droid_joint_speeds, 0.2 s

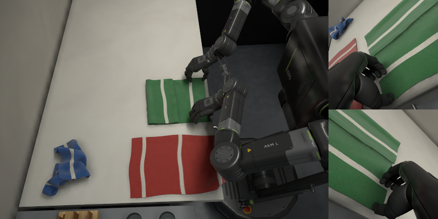R joints 46 77 -84 132 14 -57 81, 342 -288 822, 2 0 -100, 100 -1 2, 42, tips 14 18 125, 21 75 125, 4 75 125, -12 75 122, -28 78 109. L joints 64 4 -101 108 23 -98 106, 339 -85 823, 2 0 -100, -100 1 -2, 42, tips 15 -18 125, 21 -75 125, 4 -75 125, -13 -75 121, -28 -78 109. Torso joints 319. Base. Camera 483 540 1833, 2 -55 -84, -100 3 -4

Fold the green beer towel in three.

[-0.01, -0.01, 0.00, -0.01, -0.02, 0.01, 0.01, 0.56, 0.000, 0.000, 0.000, 0.000, 0.000, 0.000, 0.000, 0.000, 0.000, 0.000, 0.000, 0.000, 0.000, 0.000, 0.000, -0.01, -0.01, 0.00, -0.02, 0.00, 0.01, 0.00, 0.56, 0.000, 0.000, 0.000, 0.000, 0.000, 0.000, 0.000, 0.000, 0.000, 0.000, 0.000, 0.000, 0.000, 0.000, 0.000, 0.000, 0.000, 0.000, 0.00]
